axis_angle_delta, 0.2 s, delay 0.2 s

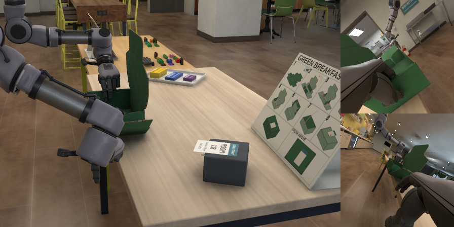R 249 -371 830, 0 40 -92, 35 86 38, 72, tips 15 5 124, 24 90 125, 5 94 125, -11 40 67, -27 37 60. L 334 128 852, 3 -28 -96, 1 96 -28, 5, tips 16 -35 123, 21 -56 125, 5 -55 126, -12 -44 55, -28 -40 51. Base. Camera 157 -1343 1345, 26 90 -35, 96 -28 1

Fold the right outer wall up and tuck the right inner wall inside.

right position: 2.0 0.9 1.0; rotation: 0.16 -0.37 0.91 6.2; gripper: 4.8; thumb: 0.0 1.0 0.0; index: -0.1 -1.2 0.0; middle: 0.0 -1.6 0.0; ring: 0.0 0.0 0.0; little: 0.0 0.0 0.0
left position: -0.6 -0.2 -1.3; rotation: 0.10 0.99 0.07 1.6; gripper: 0.0; thumb: 0.1 -1.1 -0.3; index: 0.0 0.6 -0.2; middle: 0.0 0.7 -0.3; ring: 0.0 0.1 0.0; little: 0.0 0.0 0.0
base: 0.0 0.0 0.0
